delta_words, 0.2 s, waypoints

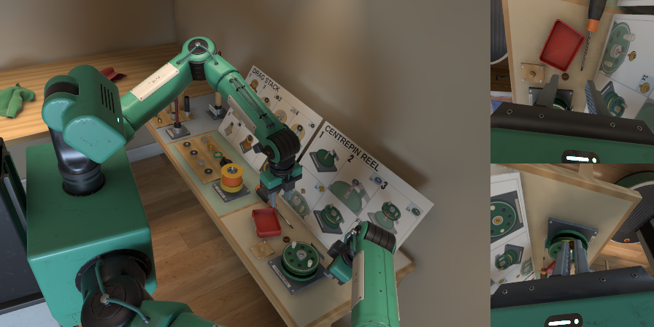R 268 830 612, -19 93 33, -59 16 -79, 8. L 154 810 841, 10 99 10, 85 -14 51, 44. Base. Camera 949, 4 63 77, 100 -6 0

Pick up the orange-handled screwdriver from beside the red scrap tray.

R left 28 up 3 away 42 tipnear 9 tipright 6 close 8 L left 20 away 52 tipaway 2 tipright 2 B500500500
